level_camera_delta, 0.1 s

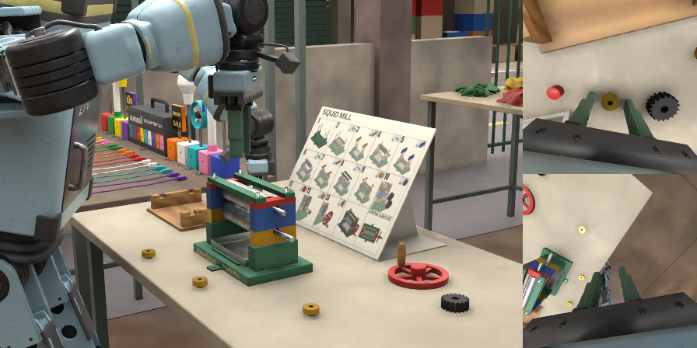R -37 229 1165, -1 100 0, -25 0 -97, 30. L -20 527 1929, 0 100 0, -8 0 100, 50. Base. Camera 544, 0 23 97, 100 2 0

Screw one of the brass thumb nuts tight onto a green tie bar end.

R500501500 L500503500500500500500
